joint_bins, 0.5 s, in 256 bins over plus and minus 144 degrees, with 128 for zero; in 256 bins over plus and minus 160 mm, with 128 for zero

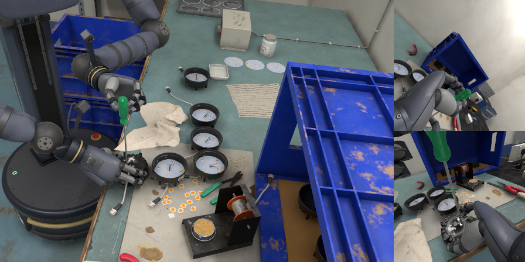R joints 65 34 -103 80 48 -6 84, 587 -29 30, -9 70 -71, 99 12 0, 78, tips 16 1 125, 24 92 125, 6 96 125, -10 40 57, -21 40 52. L joints 37 14 -72 100 -50 -77 173, 587 -33 233, 83 -56 3, -56 -83 -2, 14, tips 16 -31 124, 25 -60 125, 9 -60 125, -10 -43 56, -22 -42 51. Torso joints 699. Camera 1139 -360 743, -52 53 -67, 65 75 9

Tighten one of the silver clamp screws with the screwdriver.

128 128 128 128 128 128 128 168 127 128 129 128 128 129 128 128 128 128 130 127 128 129 127 126 136 133 131 132 151 128 1 128 128 128 128 128 128 128 128 128 128 128 128 128 128 128 128
